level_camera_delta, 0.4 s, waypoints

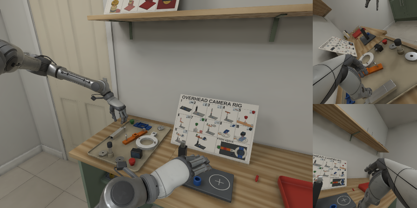R 91 400 417, 49 66 57, 76 -64 10, 104, tips 9 -10 133, 25 112 135, 6 113 135, -11 113 131. L -234 512 967, 4 100 2, -90 2 44, 40, tips 14 -23 134, 25 -79 135, 7 -79 136, -11 -43 71. Base. Camera 624, 0 38 92, 100 1 0

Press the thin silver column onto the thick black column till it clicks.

R500500500t500500500i500500500m500500500r500500500 L488525516498499504500t500500500i500501500r500500500 B500500500
